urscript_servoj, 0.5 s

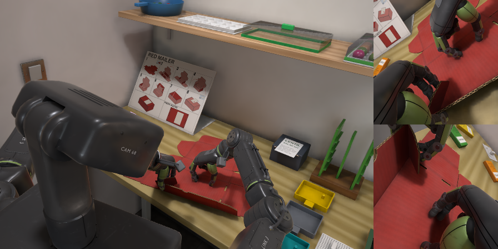R joints 72 10 -58 50 86 -76 -55, 594 -18 18, 1 -1 -100, 8 100 -1, 41, tips 15 17 125, 24 71 125, 6 75 125, -10 40 66, -21 39 59. L joints 97 33 -104 116 49 -77 93, 487 78 53, 6 0 -100, -100 -1 -6, 29, tips 15 -25 125, 24 -78 125, 6 -62 125, -10 -40 66, -21 -39 60. Torso joints 412. Base. Camera -199 -249 715, 81 31 -50, 39 -92 6
servoj([1.2497, 0.1770, -1.0074, 0.8641, 1.5050, -1.3331, -0.9681]) # right
rq_move(146) # right
set_thumb([0.015, 0.017, 0.125]) # right
set_index([0.024, 0.071, 0.125]) # right
set_middle([0.006, 0.075, 0.125]) # right
set_ring([-0.010, 0.040, 0.066]) # right
set_little([-0.021, 0.039, 0.059]) # right
servoj([1.6918, 0.5729, -1.8102, 2.0301, 0.8636, -1.3424, 1.6150]) # left
rq_move(177) # left
set_thumb([0.015, -0.025, 0.125]) # left
set_index([0.024, -0.078, 0.125]) # left
set_middle([0.006, -0.062, 0.125]) # left
set_ring([-0.010, -0.040, 0.066]) # left
set_little([-0.021, -0.039, 0.060]) # left
set_torso([0.412])
set_base([0.000, 0.000, 0.0000])

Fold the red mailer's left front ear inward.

servoj([1.2343, 0.1666, -1.0234, 0.8392, 1.4893, -1.3231, -0.9800]) # right
rq_move(142) # right
set_thumb([0.015, 0.022, 0.124]) # right
set_index([0.025, 0.085, 0.127]) # right
set_middle([0.006, 0.075, 0.128]) # right
set_little([-0.021, 0.039, 0.060]) # right
servoj([1.6927, 0.5535, -1.8065, 2.0032, 0.8769, -1.3443, 1.6012]) # left
rq_move(244) # left
set_thumb([0.016, -0.036, 0.123]) # left
set_index([0.023, -0.073, 0.125]) # left
set_middle([0.006, -0.056, 0.123]) # left
set_ring([-0.010, -0.040, 0.061]) # left
set_little([-0.020, -0.039, 0.055]) # left
set_base([0.000, 0.000, -0.0002])
